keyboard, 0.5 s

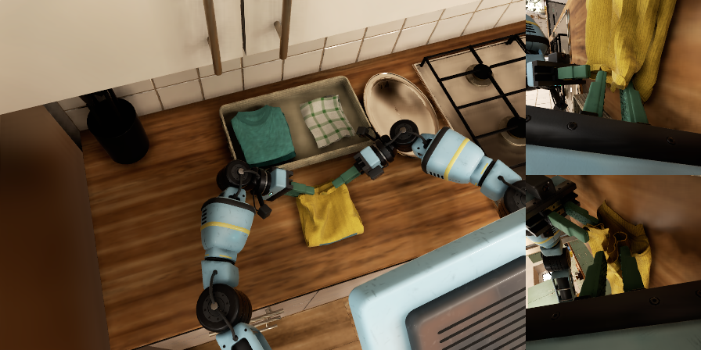R 207 995 437, -78 44 -44, 36 90 26, 18. L 121 994 412, 90 44 -1, -44 90 5, 19. Base. Camera 1944, 0 91 42, 100 -1 0

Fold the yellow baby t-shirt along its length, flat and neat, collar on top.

R> a3 r2 w12 i1 e8 l1 L> a4 r2 w11 q8 j1
